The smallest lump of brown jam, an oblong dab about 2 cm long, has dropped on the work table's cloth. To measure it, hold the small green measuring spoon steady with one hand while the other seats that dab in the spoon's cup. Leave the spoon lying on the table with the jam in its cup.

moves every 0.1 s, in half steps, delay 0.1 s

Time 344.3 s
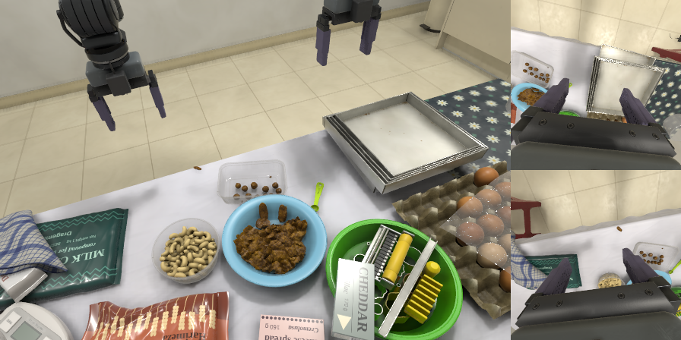C547 R431596377500600500594500533094e403540463 L541583405500600500594500533094e521538493

hold
B504503506
B512509521
B522517538
B529524550
B531526554
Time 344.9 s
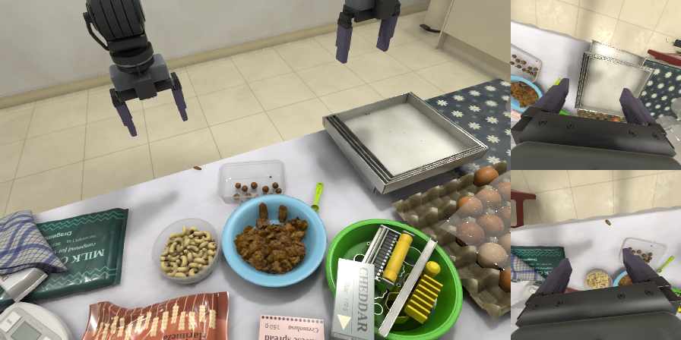C547 R453596369500600500590500543094e417540452 L560583409500600500590500543094e531538494

B528522548
B520515534
B508507515
hold
hold
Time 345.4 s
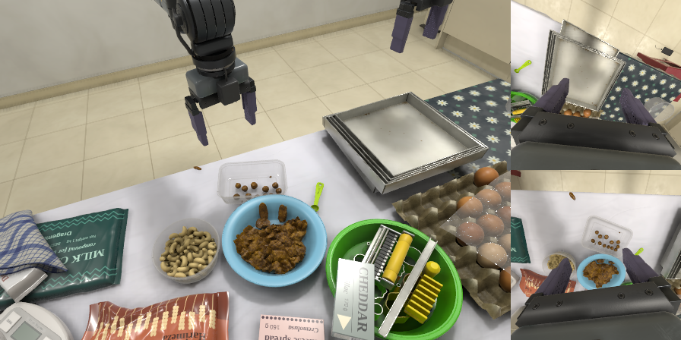C547 R478596365500600500585500552094e432540443 L580583415500600500585500552094e542538497

hold
hold
hold
hold
hold
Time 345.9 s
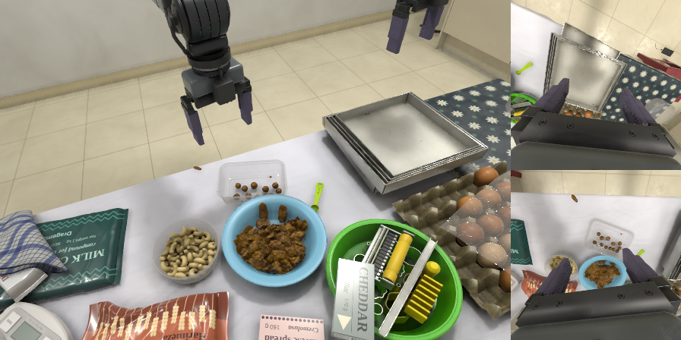C547 R477596365500600500585500552094e432540443 L579583415500600500585500552094e541538497

hold
R493500507500482500460 L487504484496506499460
R484498513500464500460 L470508465489514498460
R476498517500450500460 L453512451484522499460
R472498520500438500500 L446514441479526498460
R470500523500434500500 L444514437481526496460
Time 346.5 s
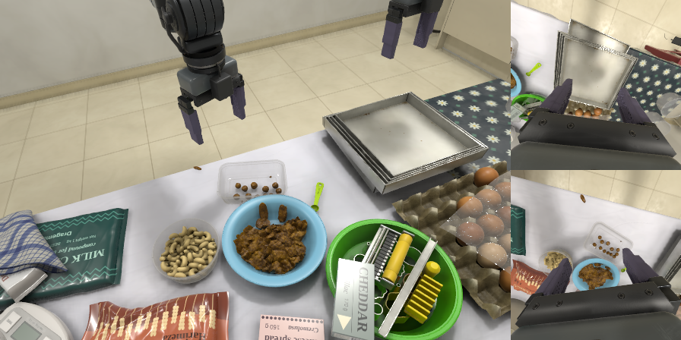C547 R474596368500600500565500576086e430541448 L572585407500600491591504541068e537538495

R470500523500434500460 L442514439481526496500
R471498524500434500473 L445512438478526497500
R471498524500434500500 L444512437478526497500
R471498521500434500500 L442512439479526498500
R471498521500434500500 L442512439479528498500
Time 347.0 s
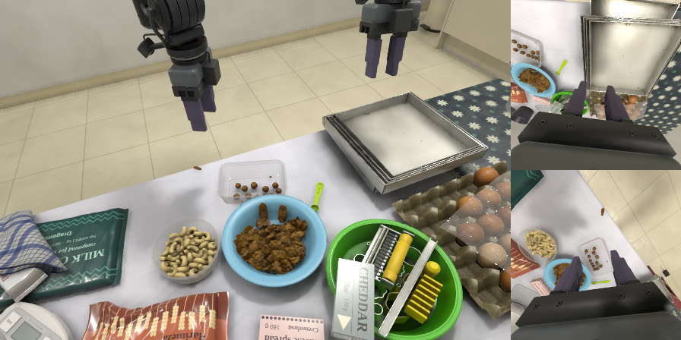C547 R465595375500600500506500600040e429541457 L555589390498596472599506515035e532537492

R473498522500434500500 L444512437478526497500
R471500524502434501500 L444512437479526495500
R473498522500434500500 L442512439481526496500e509492477
R471498521500434500500 L444512440479526498500e513490475
R473498522499436502500 L447510442479526498500e515488471
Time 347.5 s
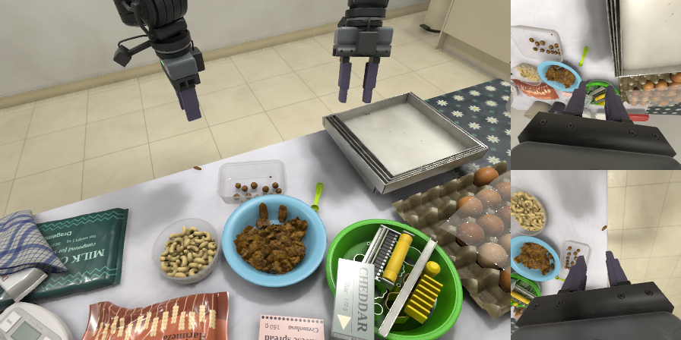C547 R457595381501600500445500583037e432540465 L539592372491589455599504489035e532535485

R474498521500442500500 L448510445482524498500e520486470
R477498516500452500500 L457508456485520497500e516488472
R485500511502464501500 L471506468488514499500
R493500507502480501500 L484504484493508500500
R499500502 L496500495
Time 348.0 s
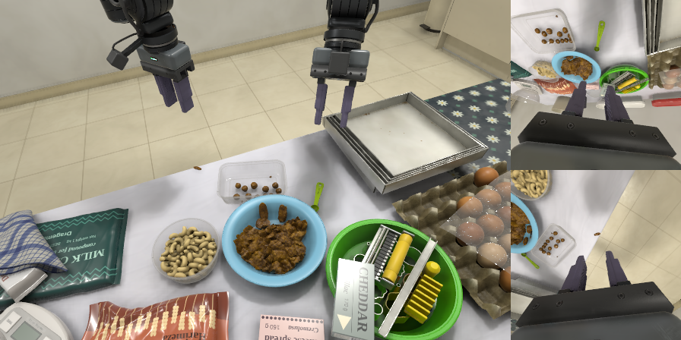C547 R452594386500600500413500550037e435540469 L527595361483582446595500470035e534532479

hold
hold
hold
R500506500e497506501 L500508500e501506498
R500520500e497518501 L500520500e501518498
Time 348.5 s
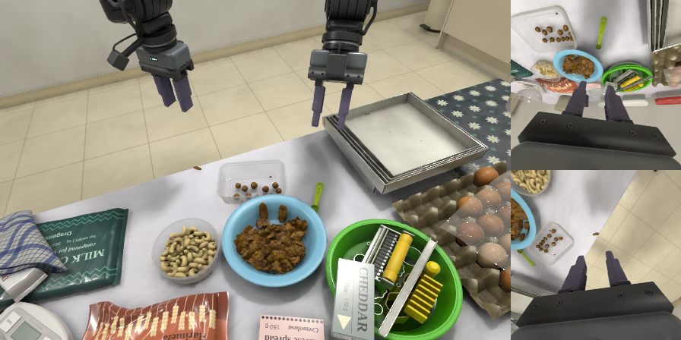C547 R452594386500600500413500549037e435540469 L527595361483582445595500470035e535532479

R500532500e500532500 L502532501e500532500
R500542500e496540499 L502542501e500538500
R500550500e487542498 L500550500e501538498
R500546500e491540499 L498546499e501538498
R498540499e500540500 L500540500e500540500
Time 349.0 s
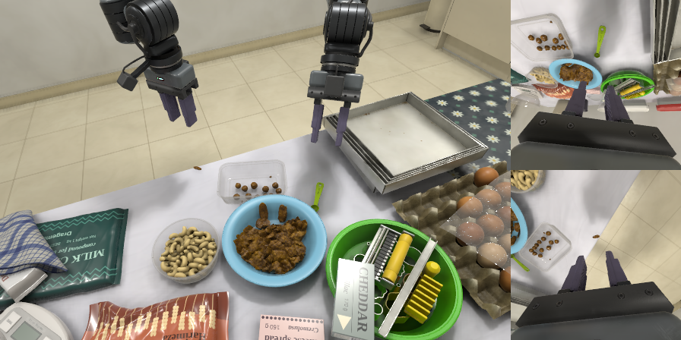C547 R452606386500600500413500549037e433548468 L527606361483582445595500470035e535540479

R500538500e503540499 L500538500e500540500
R502538501e500540500 L500540500e500540500
R500538500e500540500 L500538500e500540500
R500540500e501540498 L500538500e500540500
R500540500e498540499 L500540500e500540500
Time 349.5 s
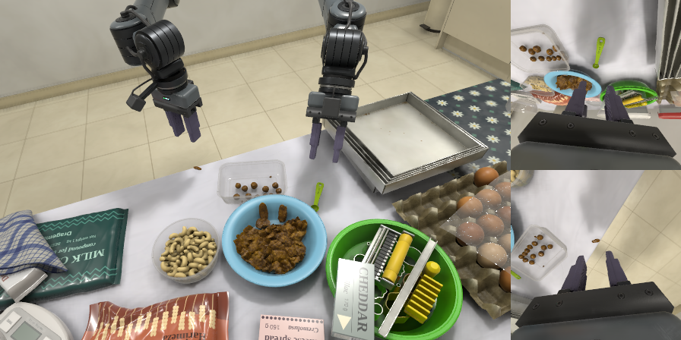C547 R452618386500600500413500549037e433561468 L527618361483582445595500470035e535554478

R500538500e502540501 L500540500e500540500
R500538500e503540499 L500538500e500540500
R500540500e501540498 L500538500e500540500
R500538500e502540501 L500536500e499540502
R500528500e512538503 L499528502e498542503
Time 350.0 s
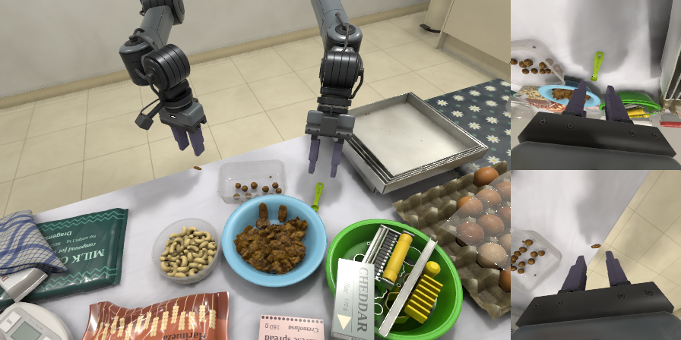C547 R452629386500600500413500549037e433573468 L527629361483582445595500470035e535565479

R500514500e512524503 L500516500e499528502
Re504508501
hold
hold
hold
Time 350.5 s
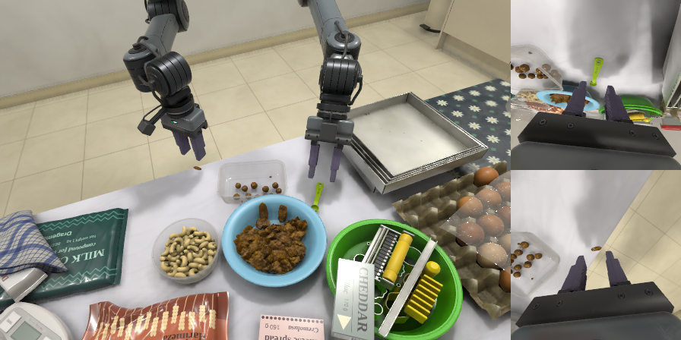C547 R452630386500600500413500549037e435576469 L527631360483582445595500470035e535568479

hold
R500518500500498500500 L499514502
R498534499500496500500 L497526501
R496540499499494502500 L494532501502500501500
R498538499 L494532501
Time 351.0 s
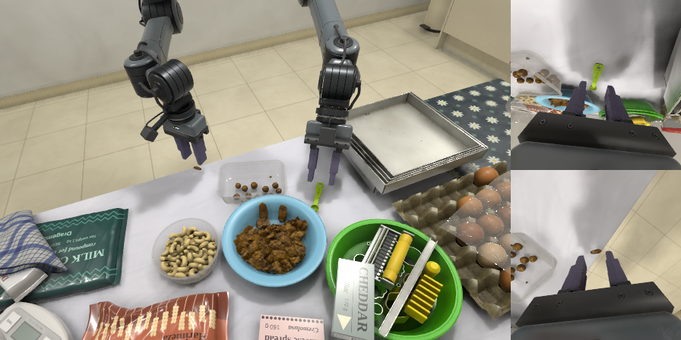C547 R451636386499600500412500547037e428576467 L526636361483582446595500469035e535568478

R499534497 L500528500
R500526500 L502520501
R500518500 L500514500
R500514500 L500510500
R500508500 L500506500
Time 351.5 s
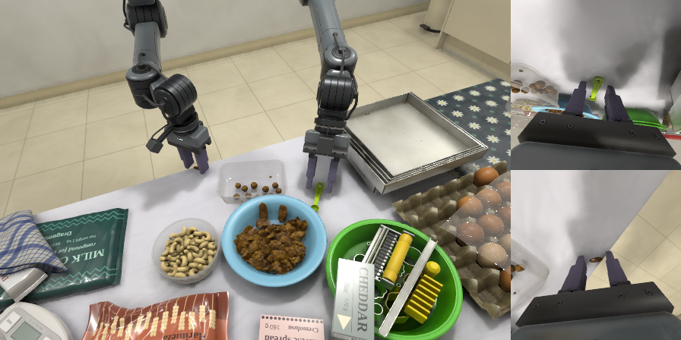C547 R451643385499600500411499546037e420577464 L526641361483582446595500470035e535567476

hold
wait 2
R500502500500500500474 L500500500500500500474
hold
R502500501
hold
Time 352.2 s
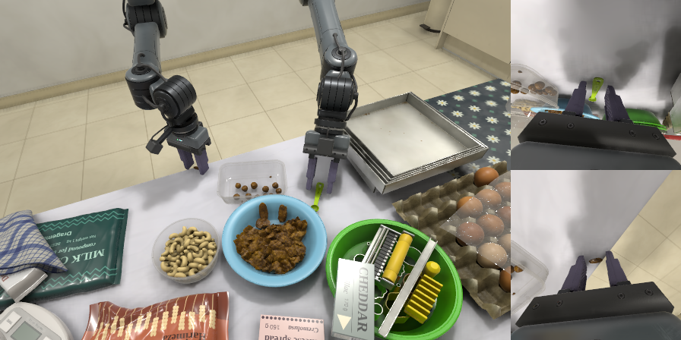C547 R451643385500600500411500546037e420577464 L526641361483582446595500470035e535567476

R500502500
hold
hold
hold
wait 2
Re497498512
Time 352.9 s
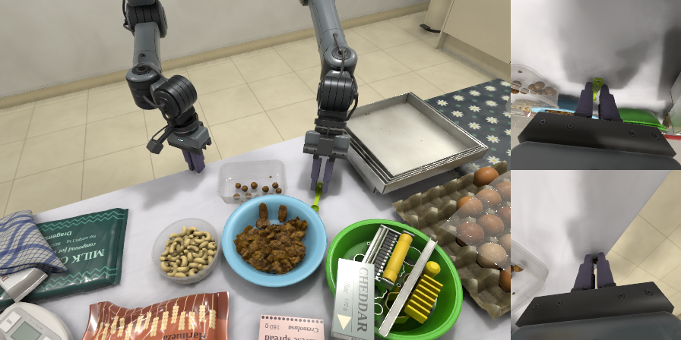C547 R451643386500600500411500546011e420577464 L526641361483582446595500470015e535567476

hold
R498494499e501498516
R498466499
R506438499
R527422489500504500500 L500500500
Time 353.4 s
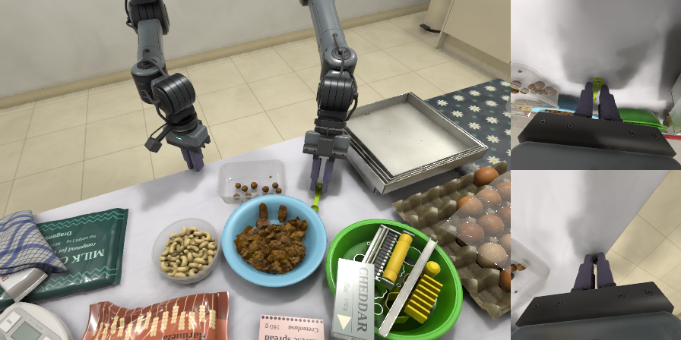C547 R451638385500600500411500546011e426576469 L526641361482582446595500470015e535567476

R549424475500508500500
R579456459500512500500
R600490450500514500500
R605502446500516500500
R607504447500518500500
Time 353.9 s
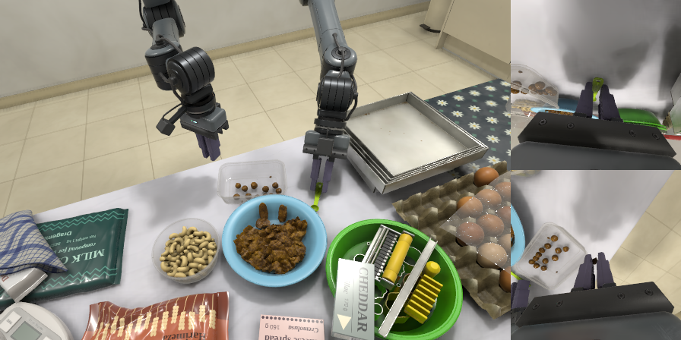C547 R468626377500600500416500554011e433577458 L526641361483582446595500470015e535567476

R608504448500516500500
R607504447500516500500
R607502447498516499500
R605502449498516499500
R598504453498516499500
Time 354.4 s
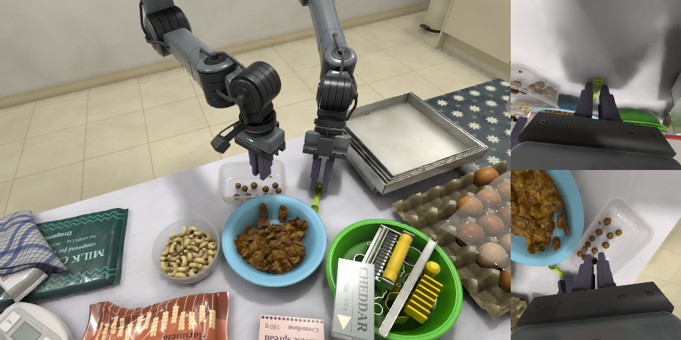C547 R500627360499600500426499568011e446571428 L526641361483582446595500470015e535567476

R587502458499514497500
R569502467499510497500
R553502476500506500500
R538502483500506500500
R530500489
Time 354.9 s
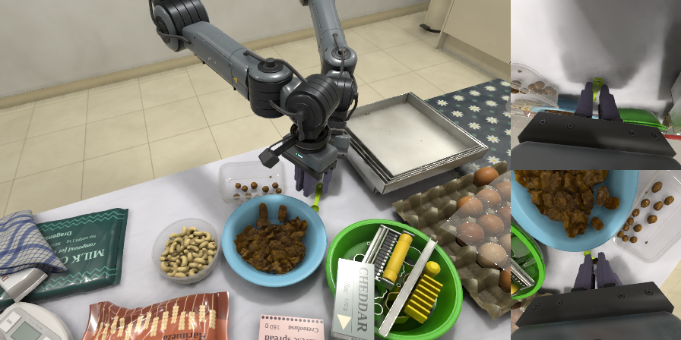C547 R518628350499600500434499575011e457562415 L526641361483582446595500470015e535567476

R515500496499502497500
hold
hold
hold
hold
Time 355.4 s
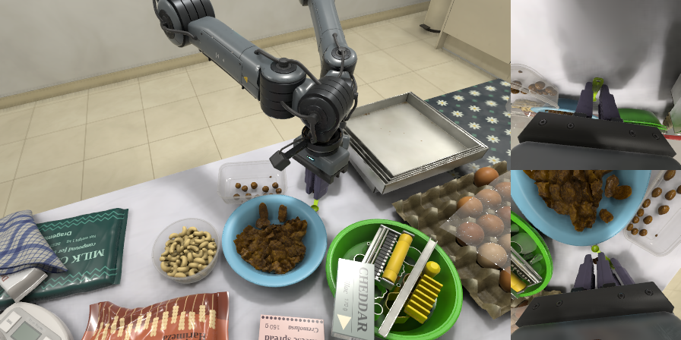C547 R522628348500600500435500576011e460559413 L526641361483582446595500470015e535567476

R501516498
R501534498
R503540499
R503538499
R502532501
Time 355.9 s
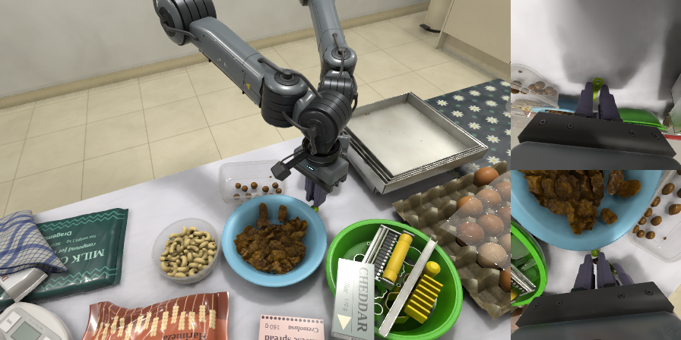C547 R523636348500600500435500576011e461557410 L526641361483582446595500470015e535567476

R500524500
R500518500
R500512500
R500506500
R500502500
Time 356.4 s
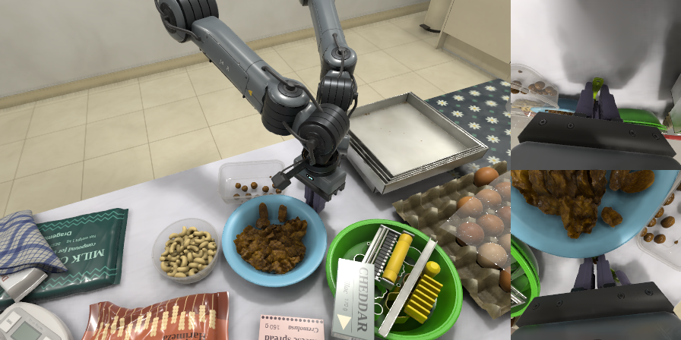C547 R523640348500600500435500576011e463555409 L526641361483582446595500470015e535567476

hold
hold
R500500500500500500507
hold
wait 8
R500494500
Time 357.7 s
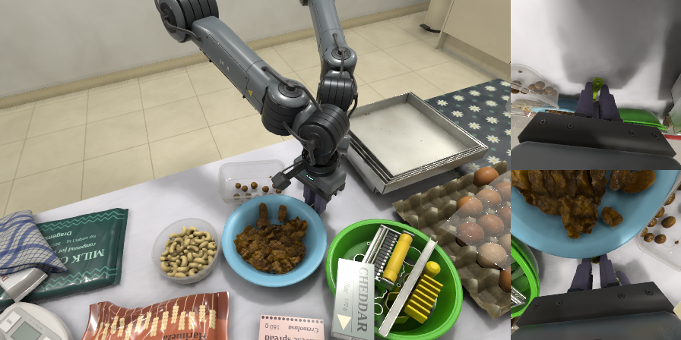C547 R523640348500600500435500576018e463555409 L526641361483582446595500470015e535567476

R500482500
R500470500
R500460500
R500462500
R500478500
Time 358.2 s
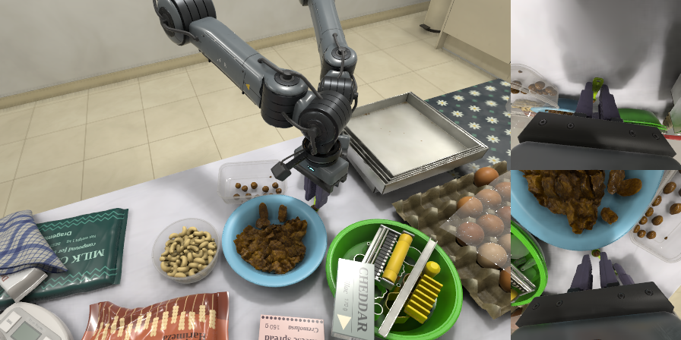C547 R523632348500600499435501576018e461558411 L526641361482582446595500470015e535567476

R499492502
hold
hold
hold
R502510501500500500482
R502520504
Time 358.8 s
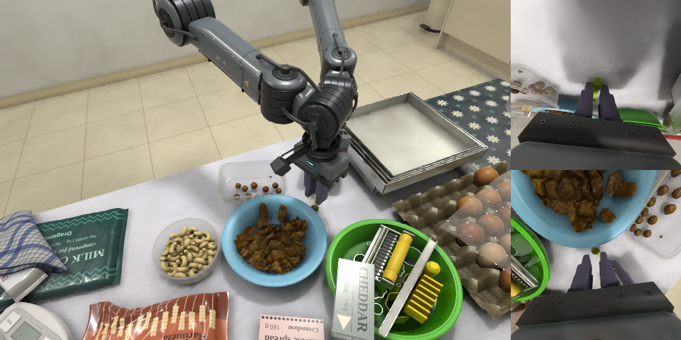C547 R522631348500600500435500576018e460558411 L526641361483582446595500470015e535567476

R499524504e505500503
R499524502
R500522500
R498516499
R500512500
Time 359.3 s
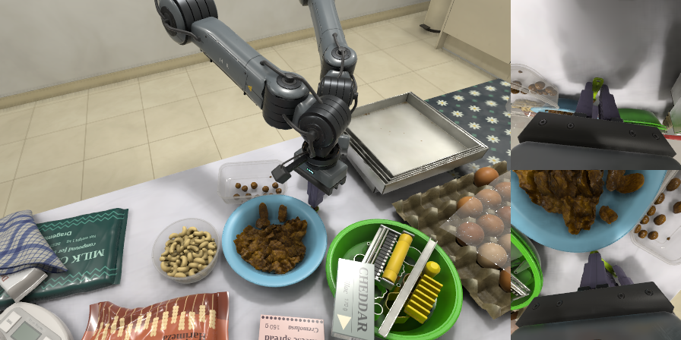C547 R523638349500600500435500576000e462557411 L526641361483582446595500470015e535567476

R500510500
R500508500
R500506500
R499506497
hold
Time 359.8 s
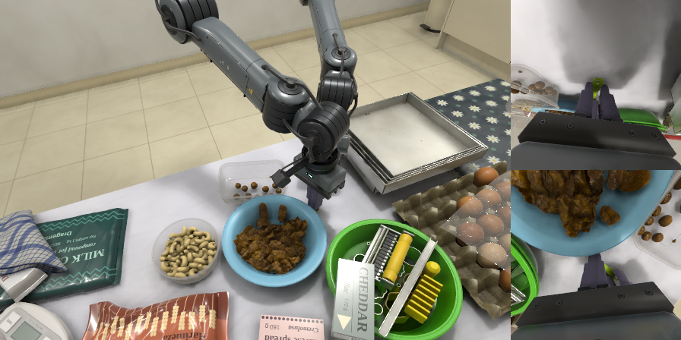C547 R523640349500600500435500576000e463556410 L526641361483582446595500470015e535567476

R499502497
R498502496
hold
hold
R498502499
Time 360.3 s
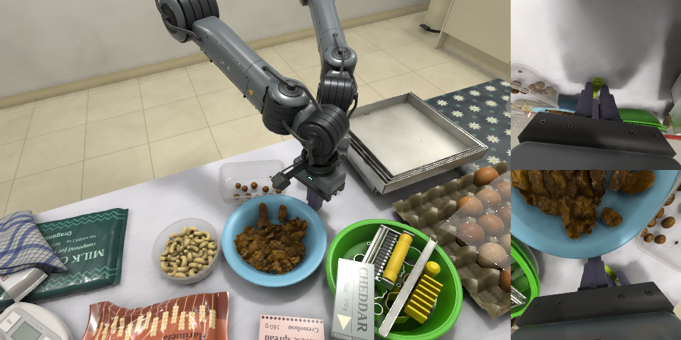C547 R522640348500600500435500576000e463556409 L526641361483582446595500470015e535566476

R498498499
R498482499
R500462500
R502448501
R502444504
R502460504
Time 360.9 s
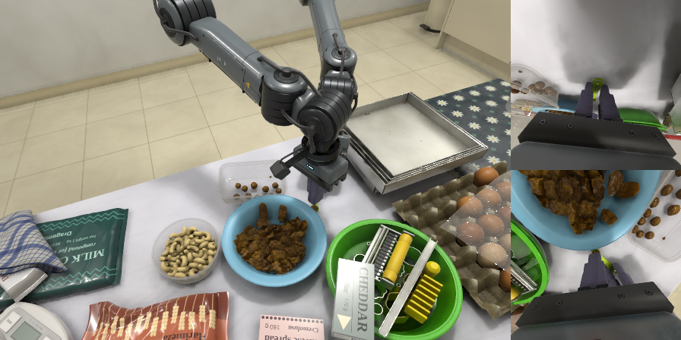C547 R522630348500600500435501576000e460559412 L526641361482582446595500470015e535567476

R502478501
R500490500
hold
hold
R487490501500500500540 L500500500500500500524
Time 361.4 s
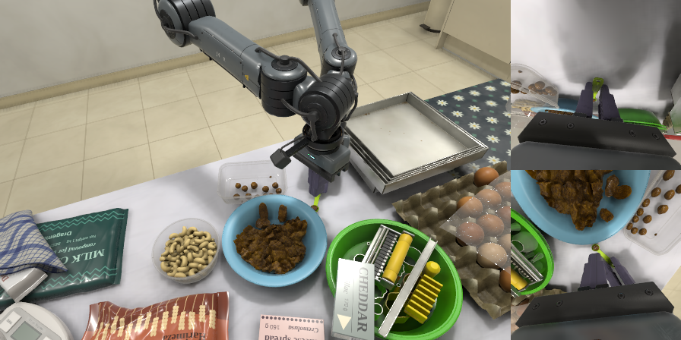C547 R522627349500600500435500576000e460559413 L526641361483582446595500470015e535567476

R473476504500500500540
R459466506500500500540
R455460506500500500540
R455460506502500501540
R459462506502500501533 L500496500
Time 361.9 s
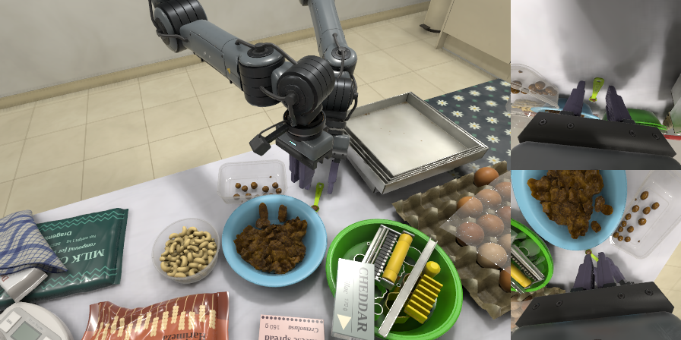C547 R512617350500600500435500576026e454565419 L526641361482582446595500470039e535567476

R467468506 L501476503
R475476505 L503454507
R486488503 L506430519
L510416531
L510426531
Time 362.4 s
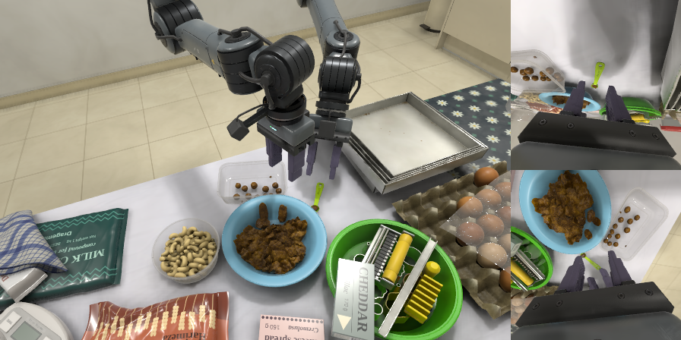C547 R506612351500600500435500576045e453567423 L527626365483582445595500470039e534571484

L507444522
L503470509
hold
L500500500
hold
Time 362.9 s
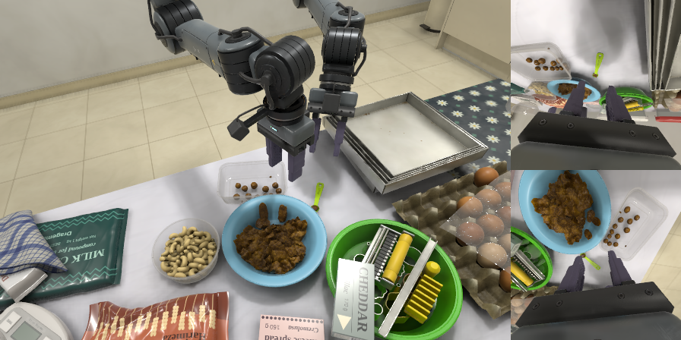C547 R506612351500600500435500576045e453567422 L528619368483582446595500470039e533572487

hold
hold
hold
hold
hold
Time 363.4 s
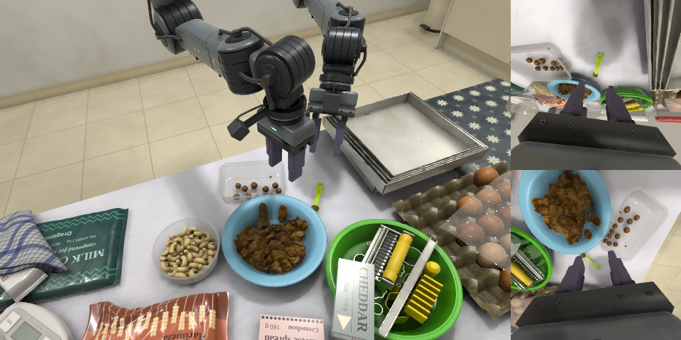C547 R506612351500600500435500576045e453567422 L528619368483582446595500470039e533572487

hold
hold
hold
hold
hold
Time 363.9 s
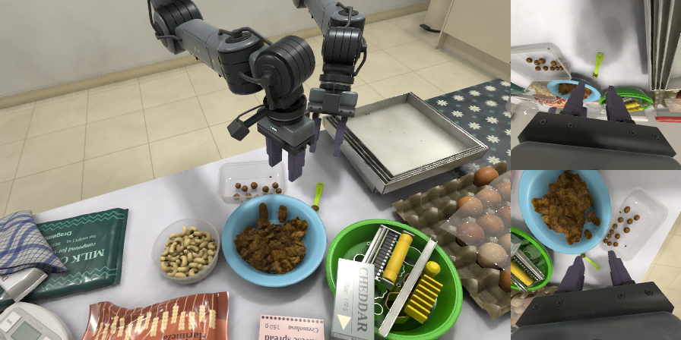C547 R506612351500600500435500576045e453567422 L528619368483582446595500470039e533572487

done
